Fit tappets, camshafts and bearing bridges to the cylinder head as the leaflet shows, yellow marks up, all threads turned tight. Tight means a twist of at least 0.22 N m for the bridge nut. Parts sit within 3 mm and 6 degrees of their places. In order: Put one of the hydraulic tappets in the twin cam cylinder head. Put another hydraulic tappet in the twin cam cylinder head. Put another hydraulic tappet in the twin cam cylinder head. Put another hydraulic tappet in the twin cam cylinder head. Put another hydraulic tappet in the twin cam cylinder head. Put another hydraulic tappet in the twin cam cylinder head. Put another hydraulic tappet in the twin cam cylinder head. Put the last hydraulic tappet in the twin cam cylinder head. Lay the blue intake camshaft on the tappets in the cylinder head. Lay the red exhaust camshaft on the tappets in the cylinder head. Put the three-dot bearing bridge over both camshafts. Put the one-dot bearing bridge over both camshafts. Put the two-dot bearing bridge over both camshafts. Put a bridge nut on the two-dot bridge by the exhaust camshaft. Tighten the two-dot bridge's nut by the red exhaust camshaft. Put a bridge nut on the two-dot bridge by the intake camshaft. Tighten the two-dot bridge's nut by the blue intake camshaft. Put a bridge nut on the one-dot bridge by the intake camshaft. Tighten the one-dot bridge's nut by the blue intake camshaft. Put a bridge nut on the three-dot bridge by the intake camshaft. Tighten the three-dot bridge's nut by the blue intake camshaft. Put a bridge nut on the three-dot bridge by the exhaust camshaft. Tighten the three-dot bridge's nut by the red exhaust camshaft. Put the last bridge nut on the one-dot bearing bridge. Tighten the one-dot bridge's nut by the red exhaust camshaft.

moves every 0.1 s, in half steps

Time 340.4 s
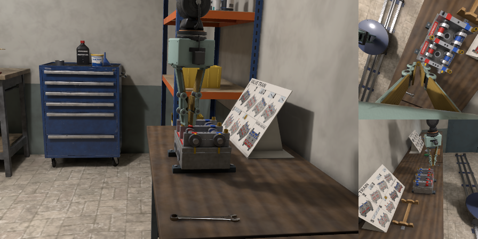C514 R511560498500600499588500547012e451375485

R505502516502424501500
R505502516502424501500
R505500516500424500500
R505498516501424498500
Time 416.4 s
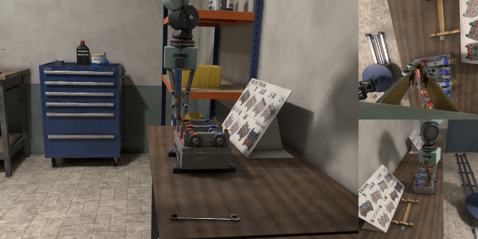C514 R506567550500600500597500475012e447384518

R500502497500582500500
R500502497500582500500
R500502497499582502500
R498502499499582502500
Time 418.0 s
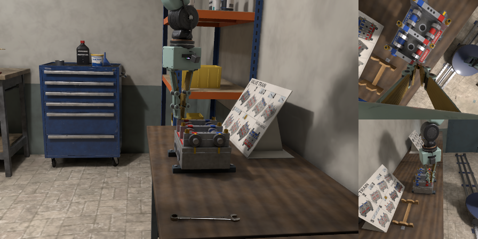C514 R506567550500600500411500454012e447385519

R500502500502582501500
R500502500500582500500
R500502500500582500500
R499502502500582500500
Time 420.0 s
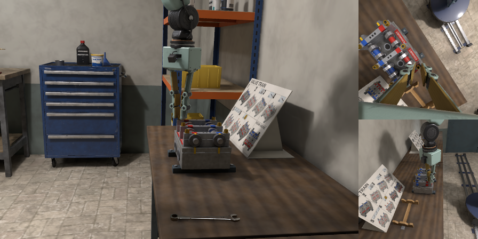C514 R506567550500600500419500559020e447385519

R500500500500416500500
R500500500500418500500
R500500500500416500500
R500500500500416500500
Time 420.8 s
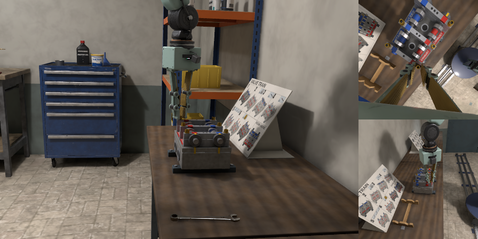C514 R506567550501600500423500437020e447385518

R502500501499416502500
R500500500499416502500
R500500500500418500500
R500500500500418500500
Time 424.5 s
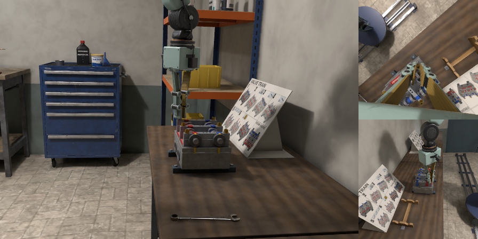C514 R506567550500600500571500571012e448385518

R501500498500582500500
R500500500500582500500
R500500500500584500500
R500500500500584500500
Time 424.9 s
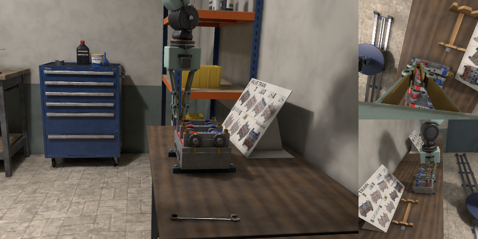C514 R506567550500600500599500517012e447385518

R501500498500584500500
R500500497500584500500
R498500499500584500500
R498500499500582500500
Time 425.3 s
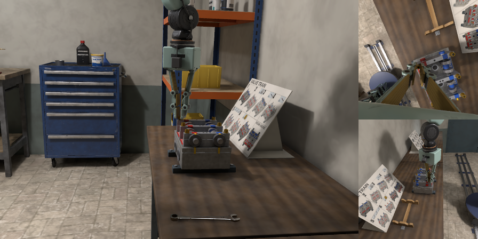C514 R506567550501600500590500456012e447384518

R500500500499582502500
R498500499499584502500
R498500499500584500500
R498500499500582500500
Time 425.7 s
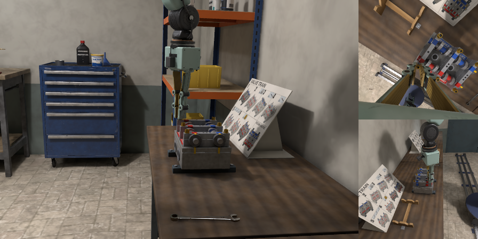C514 R506567550500600500548500412012e447385518

R498500499500582500500
R498500499500584500500
R498500499500584500500
R498500499502584501500
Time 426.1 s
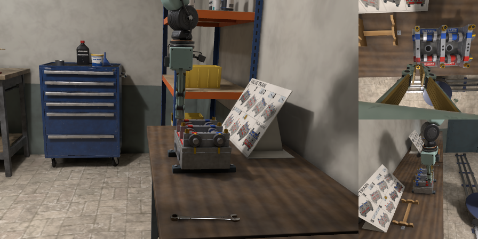C514 R506567550501600500488500401012e447385519

R500500500502584501500
R498500499500582500500
R500500500500582500500
R500500500500584500500
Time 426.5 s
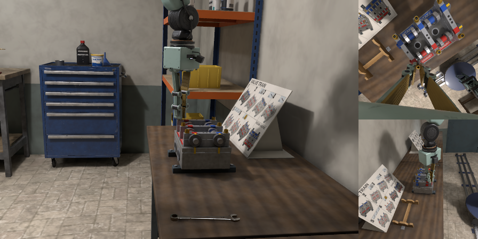C514 R506567550500600500439500421012e447385519

R500500500500584500500
R500500500500584500500
R500500500500582500500
R500500500500584500500
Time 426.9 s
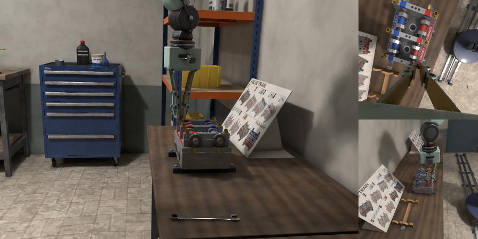C514 R506567550500600499402500479012e448385519

R500500500501584498500
R500500500501584498500
R500500500500582500500
R500500500500582500500
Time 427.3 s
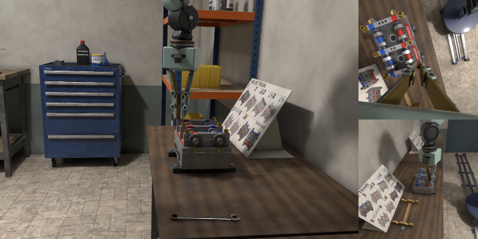C514 R506567550500600500408500540012e448385519

R500500500500584500500
R500500500500568500500
R500500500500536500500
hold
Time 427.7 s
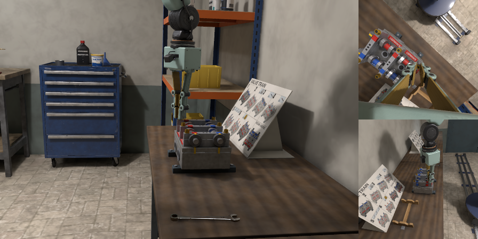C514 R506567550500600500436500577012e448385519

hold
R500500500500498500510
R500500500500500500508
R500500500500500500500
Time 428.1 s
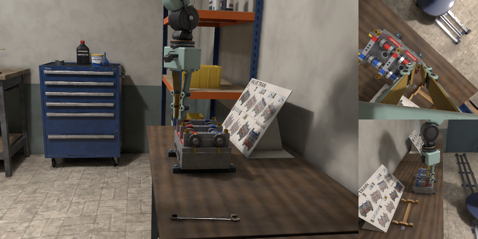C514 R506567550500600500436500577023e448385519

hold
R500500500500496500500
R500500500500468500500
R500500500500436500500
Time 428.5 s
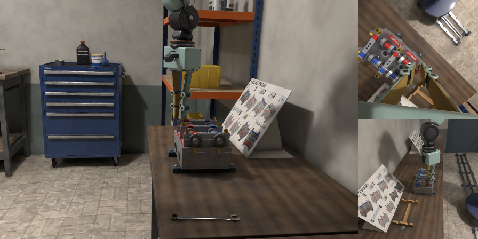C514 R506567550500600500429500571021e448385519

R500500500500420500500
R500500500500418500500
R500500500500416500500
R500500500500416500500
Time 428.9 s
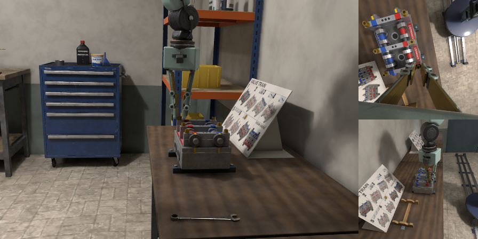C514 R506567550500600500403500526020e448385519

R500500500500416500500
R500500500500416500500
R500500500500416500500
R500500500500418500500
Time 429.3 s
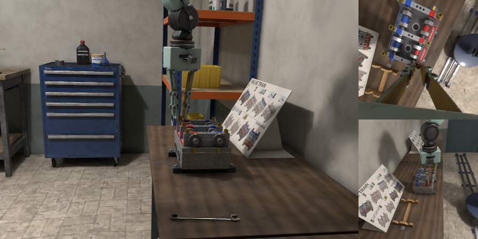C514 R506567550500600500410500457020e448385519

R500500500500418500500
R500500500500418500500
R500500500500416500500
R500500500499416502500
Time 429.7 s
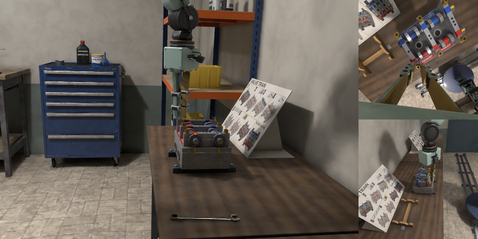C514 R506567550500600500451500413020e448385518

R500500500499416502500
R500500500500418500500
R500500500500418500500
R500500500500416500500
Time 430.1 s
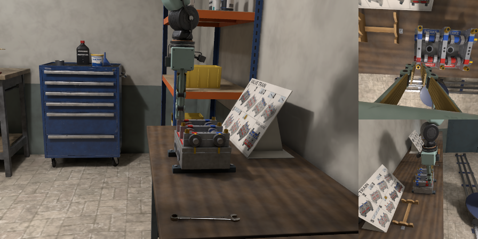C514 R506567550500600500503500400020e448385519

R500500500500416500500
R498500499500416500500
R500500500500418500500
R500500500500418500500
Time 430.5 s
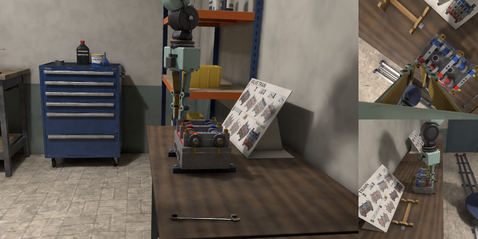C514 R506567550500600500567500425020e448385519

R500500500500416500500
R500500500500416500500
R500500500500416500500
R500500500500416500500
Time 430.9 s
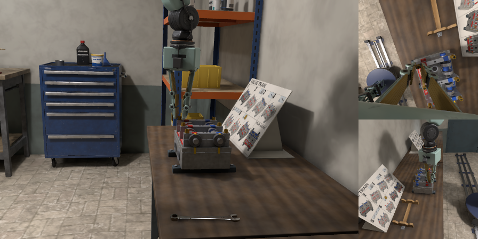C514 R506567550500600500598500478020e448385518

R500500500500418500500
R500500500500418500500
R500500500500416500500
R500500500500416500500
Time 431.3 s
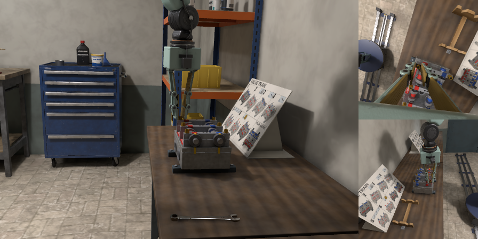C514 R506567550500600500595500531020e448385518

R500500500500416500500
R500500500500418500500
R500500500500418500500
R500500500500424500500
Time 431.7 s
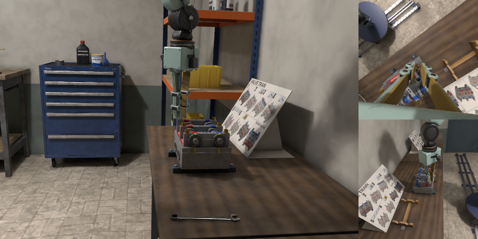C514 R506567550500600500553500585020e448385518

R500500500500454500500
hold
hold
R500500500500500500480
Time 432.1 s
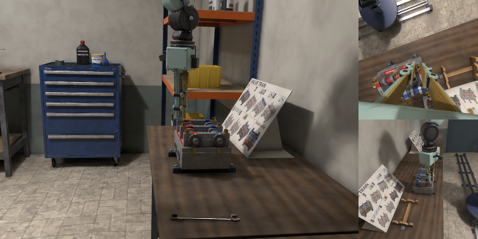C514 R506567550500600500534500594020e448385519

hold
hold
hold
hold
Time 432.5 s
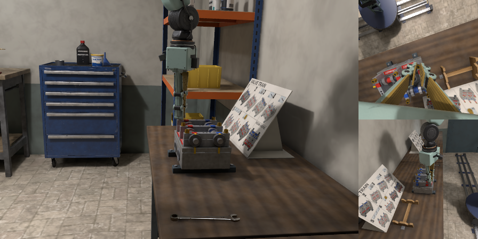C514 R506567550500600500534500594012e448385518

hold
R500500500500508500500
R500500500500538500500
R500500500500568500500
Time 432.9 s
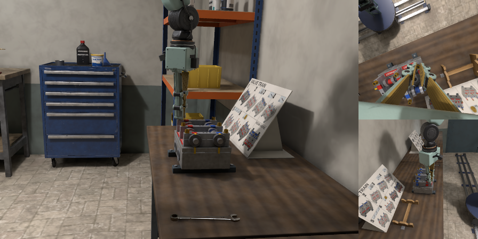C514 R506567550500600500539500592012e448385518

R500500500500582500500
R500500500500584500500
R500500500500584500500
R500500500500584500500
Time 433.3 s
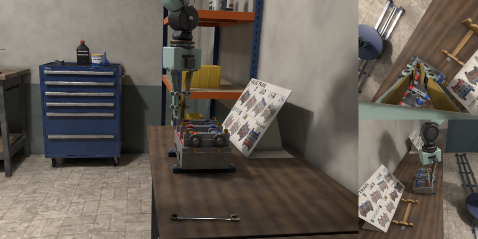C514 R506567550500600500588500547012e448385519

R500500500500584500500
R500500500500582500500
R500500500500582500500
R500500500500584500500
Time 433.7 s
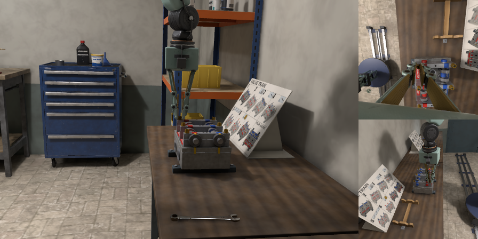C514 R506567550500600500599500488012e448385519

R500500500500584500500
R500500500500584500500
R500500500500582500500
R500500500500584500500
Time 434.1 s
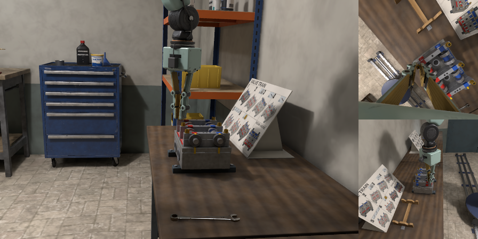C514 R506567550500600500574500432012e448385519

R500500500500584500500
R500500500500584500500
R500500500500582500500
R500500500500582500500
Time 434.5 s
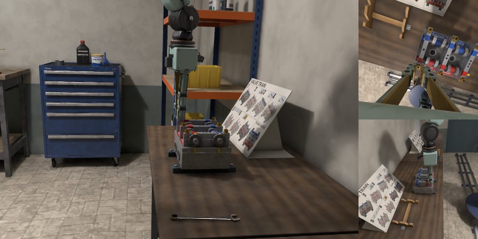C514 R506567550500600500521500402012e448385519

R500500500500584500500
R500500500500584500500
R500500500500584500500
R500500500500584500500
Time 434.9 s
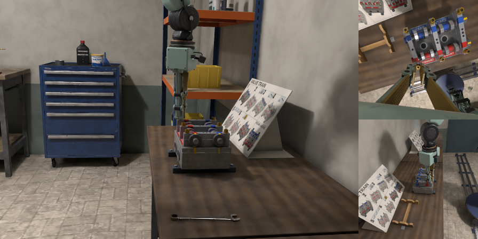C514 R506567550500600500467500406012e448385519

R500500500500584500500
R500500500500582500500
R500500500500582500500
R500500500500584500500
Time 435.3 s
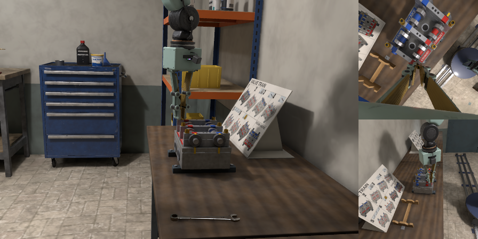C514 R506567550500600500419500442012e448385518

R500500500500584500500
R500500500500584500500
R500500500500584500500
R500500500500584500500
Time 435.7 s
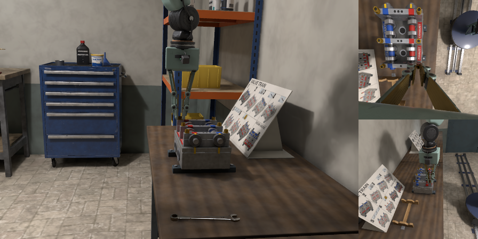C514 R506568550500600500400500508012e448385518

R500500500500584500500
R500500500500582500500
R500500500500582500500
R500500500500570500500
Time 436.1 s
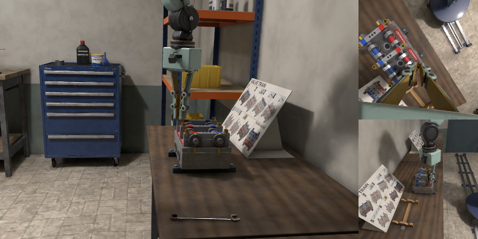C514 R506568550500600500423500564012e448385518

R500498500500540500500
hold
hold
R500498500500500500510
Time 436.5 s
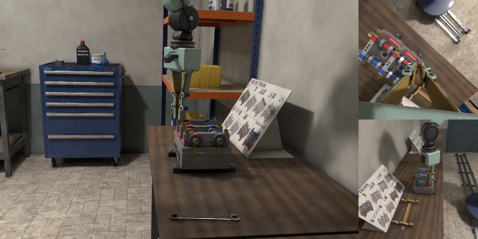C514 R506568550500600500436500577012e448385518

R500498500500500500508
hold
hold
R500502500500498500500
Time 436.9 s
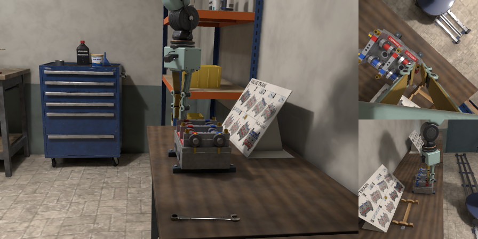C514 R506567550500600500436500577020e448385518

R498502499500472500500
R498500499500438500500
R500500500500420500500
R500500500500416500500
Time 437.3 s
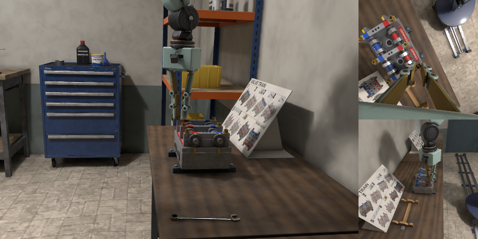C514 R506567550500600500413500548020e448385518

R500500500500416500500
R500500500500416500500
R500500500500416500500
R500500500500418500500
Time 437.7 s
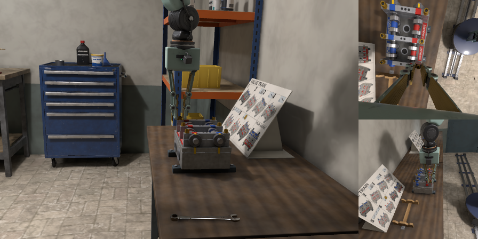C514 R506568550500600500402500481020e448385518

R500500500500418500500
R500500500500416500500
R500500500500416500500
R500500500500416500500
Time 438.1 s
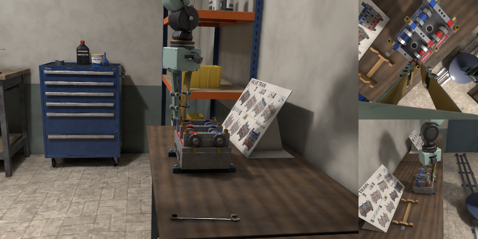C514 R506567550500600500431500427020e448385518

R500500500500418500500
R500500500500418500500
R500500500500416500500
R500500500500416500500
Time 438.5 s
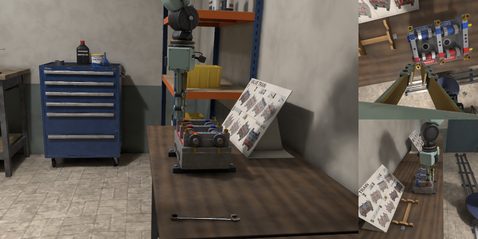C514 R506567550500600500479500402020e448385518

R500500500500416500500
R500500500500416500500
R500500500500418500500
R500500500500418500500
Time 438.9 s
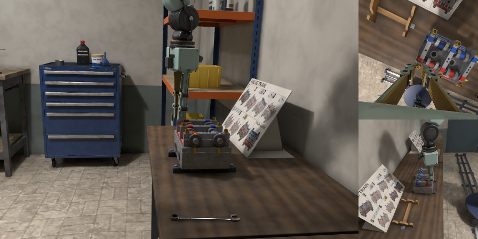C514 R506568550500600500546500411020e448385518

R500500500500416500500
R500500500500416500500
R500500500500416500500
R500498500500416500500
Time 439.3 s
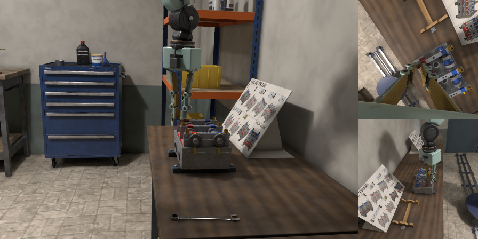C514 R506567550500600500589500455020e448385518

R500500500500418500500
R500502500500418500500
R500500500500416500500
R500500500500416500500
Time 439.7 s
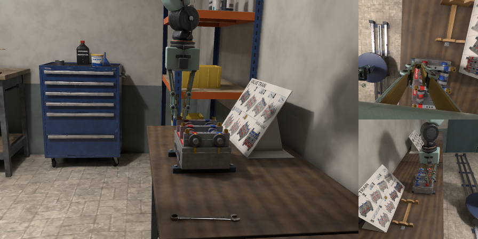C514 R506567550500600500599500515020e448385518

R500500500500416500500
R500500500500418500500
R500500500500418500500
R500500500500416500500
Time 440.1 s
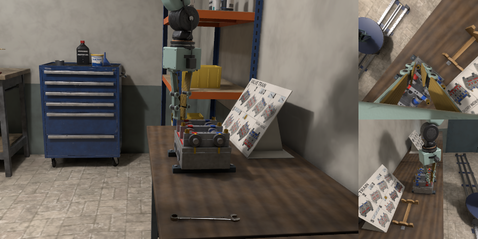C514 R506567550500600500572500569020e448385519

R500500500500416500500
R500500500500422500500
R500500500500452500500
R500500500500482500500
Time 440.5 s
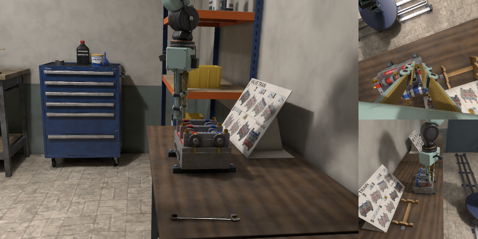C514 R506567550500600500534500594020e448385519

hold
R500500500500502500480
hold
hold
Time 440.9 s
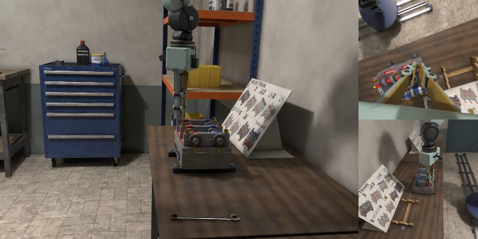C514 R506567550500600500535500594013e448385519

hold
hold
hold
R501500498500504500500
R501500498500534500500
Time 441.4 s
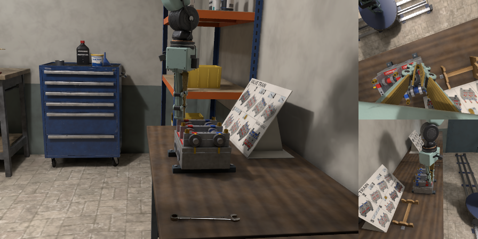C514 R506567550500600500535500594012e448385519

R501500498500566500500
R500500500500582500500
R500500500500584500500
R500500500500584500500
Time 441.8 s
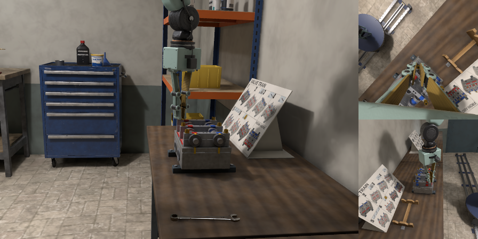C514 R506567550500600500579500562012e448385519

R501500498500584500500
R501500498500584500500
R500500497498582499500
R498500499498582499500
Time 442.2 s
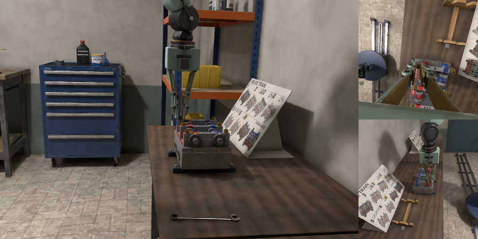C514 R506568550500600500600500505012e448385519

R498500499500584500500
R500500497500584500500
R500500497500584500500
R498500499500584500500
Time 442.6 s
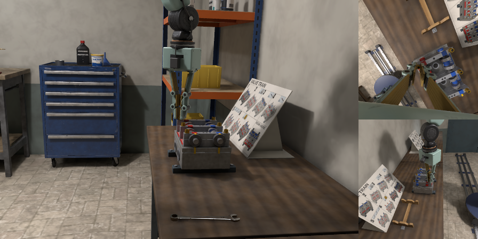C514 R506568550500600500584500446012e448385519

R498500499500584500500
R498500499500582500500
R498500499500582500500
R498500499500584500500
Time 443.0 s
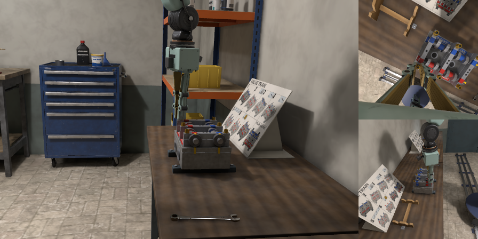C514 R506568550501600500537500407012e448385519

R498500499500584500500
R498500499500582500500
R498500499500582500500
R498500499502584501500
